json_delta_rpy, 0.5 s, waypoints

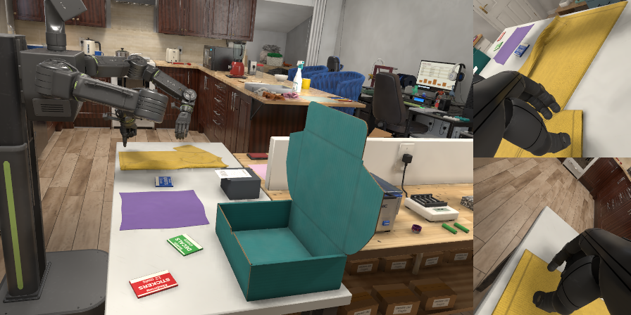R 283 79 844, 0 1 -100, 8 100 1, 17, tips 13 18 104, 13 61 105, 5 37 62, -8 34 55, -18 33 50. L 529 209 840, -3 -4 -100, 37 93 -5, 26, tips 12 -20 105, 18 -59 106, 4 -59 105, -11 -59 102, -23 -60 92. Base. Camera 296 -1446 1302, 29 90 -31, 96 -27 9

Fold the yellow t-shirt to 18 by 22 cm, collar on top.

{"right": {"position": {"x": -12.5, "y": 38.7, "z": -20.4}, "rotation": {"roll": 0.6, "pitch": 0.1, "yaw": 4.5}, "grip": 0.18, "thumb": {"thumb_x": 0.0, "thumb_y": 1.6, "thumb_z": 0.2}, "index": {"index_x": 0.0, "index_y": -1.8, "index_z": 0.1}, "middle": {"middle_x": 0.0, "middle_y": 0.0, "middle_z": 0.8}, "ring": {"ring_x": -0.5, "ring_y": 0.0, "ring_z": 0.4}, "little": {"little_x": 0.1, "little_y": 0.0, "little_z": 0.0}}, "left": {"position": {"x": 24.9, "y": 5.3, "z": -16.9}, "rotation": {"roll": 1.5, "pitch": -0.8, "yaw": -2.5}, "thumb": {"thumb_x": -0.6, "thumb_y": -0.1, "thumb_z": 0.1}, "middle": {"middle_x": -0.4, "middle_y": 0.1, "middle_z": -0.5}, "ring": {"ring_x": 0.1, "ring_y": 0.3, "ring_z": 0.0}, "little": {"little_x": 0.0, "little_y": -0.2, "little_z": 0.0}}}
